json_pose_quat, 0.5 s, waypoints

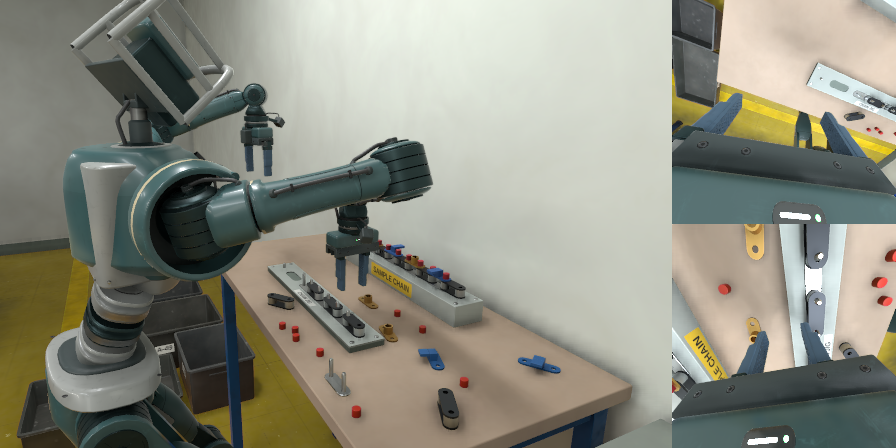R 432 -85 924, 0 1 -100, -100 5 0, 46. L 421 365 1130, 0 0 -100, 0 -100 0, 110. Base. Camera -164 -906 1316, 54 80 -25, 83 -56 0
{"right": {"position": [0.432, -0.085, 0.924], "rotation": [0.004, -0.688, 0.726, 0.004], "gripper": 0.046}, "left": {"position": [0.421, 0.365, 1.130], "rotation": [0.001, 1.000, 0.001, 0.000], "gripper": 0.110}, "base": [0.000, 0.000, 0.000]}

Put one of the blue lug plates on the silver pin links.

{"right": {"position": [0.499, -0.269, 0.925], "rotation": [0.002, -0.760, 0.650, -0.002]}}
